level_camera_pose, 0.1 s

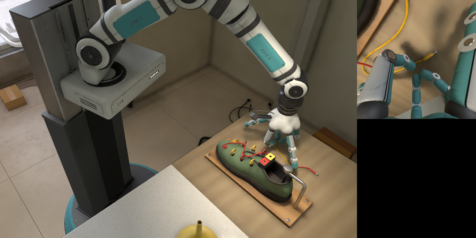R 341 800 727, 0 100 -1, 84 0 54, 16, tips 0 -16 133, 113 -37 129, 9 12 133, -9 13 133, -113 -36 129. Base. Camera 825, 0 69 73, 100 0 0
R585700432500600499584500554016t500500500i500500500m500500500r500500500l500500500 B500500500

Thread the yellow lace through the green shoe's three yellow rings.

R585702432500600499587500549016
